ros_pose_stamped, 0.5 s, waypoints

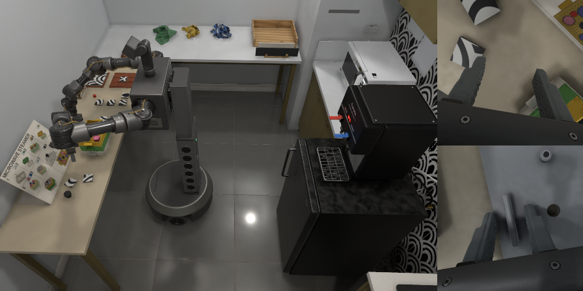R 637 -4 29, -1 39 -92, 100 3 0, 34. L 512 306 150, 14 7 -99, 45 -89 0, 57. Base. Camera -354 1400 1522, 1 -65 -76, -100 -2 0
right_pose: {position: {x: 0.6367, y: -0.0041, z: 0.0287}, orientation: {x: -0.681, y: -0.704, z: -0.139, w: 0.144}}
right_gripper: {position: 0.0336}
left_pose: {position: {x: 0.5120, y: 0.3057, z: 0.1504}, orientation: {x: -0.969, y: -0.231, z: -0.079, w: 0.019}}
left_gripper: {position: 0.0565}
base: {forward: 0.0000, left: 0.0000, turn_left: 0.000}

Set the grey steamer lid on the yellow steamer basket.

right_pose: {position: {x: 0.6365, y: -0.0045, z: 0.0277}, orientation: {x: -0.681, y: -0.704, z: -0.139, w: 0.144}}
right_gripper: {position: 0.0000}
left_pose: {position: {x: 0.5117, y: 0.3053, z: 0.1506}, orientation: {x: -0.969, y: -0.232, z: -0.079, w: 0.019}}
base: {forward: -0.0001, left: 0.0000, turn_left: 0.001}
